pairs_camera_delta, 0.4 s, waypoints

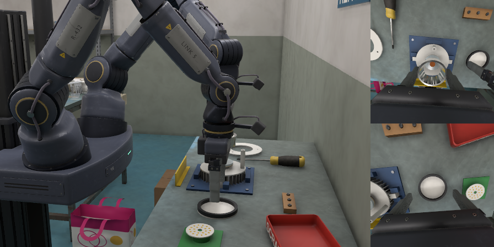R 74 142 906, 0 97 24, -19 24 -95, 105. L 103 35 1074, 0 97 24, -19 24 -95, 69. Base. Camera 415, 0 -97 -24

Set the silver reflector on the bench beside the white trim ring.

R: position x=+0 y=+0 z=+0 | L: position x=-21 y=-41 z=+145 grip=-3 | base forward=+0 left=+0 turn_left=+0.0
